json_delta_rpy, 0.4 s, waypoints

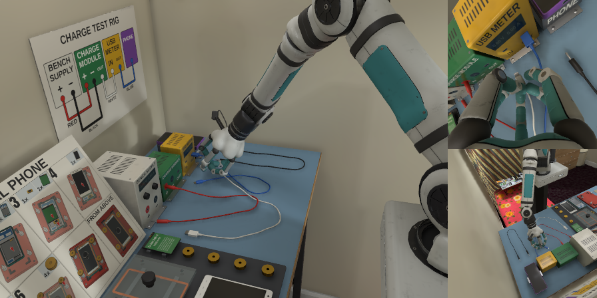R 652 -367 42, 59 1 -80, -81 0 -59, 0, tips 0 0 128, 18 -6 147, 10 8 132, -9 7 131, -18 -6 146. Base. Camera 272 520 647, 30 -81 -50, -94 -33 -4

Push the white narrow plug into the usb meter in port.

{"arm": {"position": {"x": 15.5, "y": -2.0, "z": -10.1}, "rotation": {"roll": -0.6, "pitch": -0.8, "yaw": 0.5}, "thumb": {"thumb_x": 0.0, "thumb_y": 2.2, "thumb_z": -1.8}, "index": {"index_x": -0.1, "index_y": 0.1, "index_z": 0.0}, "middle": {"middle_x": -6.0, "middle_y": -4.0, "middle_z": -5.0}, "ring": {"ring_x": 6.6, "ring_y": -4.1, "ring_z": -5.0}, "little": {"little_x": 0.3, "little_y": 0.2, "little_z": -0.2}}, "base": {"forward": 0.1, "left": 0.0, "turn_left": 0.0}}
